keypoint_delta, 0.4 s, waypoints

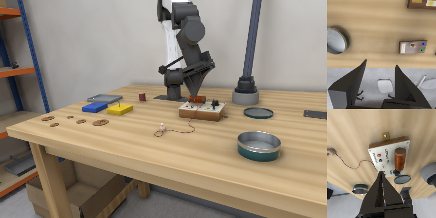R 88 175 677, 31 94 -16, 46 0 89, 3. L 335 145 313, 0 100 1, 78 1 -63, 75. Camera 1077, -2 31 95, 100 7 0

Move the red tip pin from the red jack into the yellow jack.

R538507482499501504495501496 L500500500
